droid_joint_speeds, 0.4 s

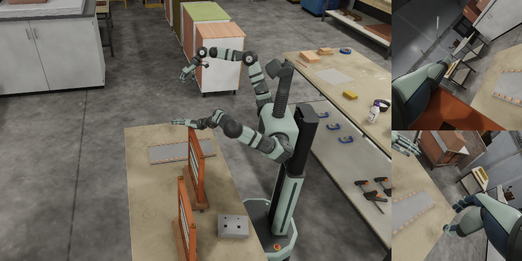R joints 163 23 -12 74 -12 -55 -33, 543 -372 477, 0 0 -100, 94 35 0, 41, tips 12 12 104, 20 66 105, 5 66 105, -8 34 55. L joints 122 8 69 104 52 37 -14, 559 -66 315, 45 -15 -88, -84 27 -48, 25, tips 46 -87 63, 23 -121 81, 4 -129 86, -15 -121 82. Torso joints 711. Base. Camera 517 1383 1422, -1 -79 -61, -100 0 2

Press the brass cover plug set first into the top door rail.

[0.03, -0.01, -0.01, 0.03, 0.00, 0.01, 0.00, 0.49, 0.000, 0.000, 0.000, 0.000, 0.000, 0.000, 0.000, 0.000, 0.000, 0.000, 0.000, 0.000, 0.12, 0.01, 0.08, 0.02, 0.12, -0.13, 0.06, 0.69, 0.004, 0.000, 0.000, 0.000, 0.000, 0.000, 0.000, 0.000, 0.000, 0.000, 0.000, 0.000, 0.000, 0.000, 0.000, 0.000]
